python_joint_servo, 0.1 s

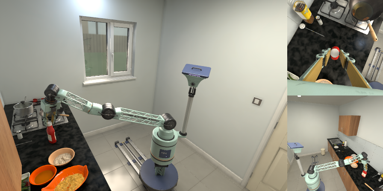R joints -106 -78 20 -13 -108 49, 267 -1105 220, -14 -29 -95, -79 61 -7, 42. Torso joints 20. Base. Camera 1418 -347 1023, -92 4 -39, 1 100 8
arm.servo_j([-1.846, -1.363, 0.358, -0.227, -1.882, 0.848])
arm.gripper.move(0.042)
torso.move(0.020)
base.move(0.000, 0.000, 0.000)

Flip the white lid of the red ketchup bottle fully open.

arm.servo_j([-1.846, -1.375, 0.381, -0.228, -1.892, 0.845])
arm.gripper.move(0.030)
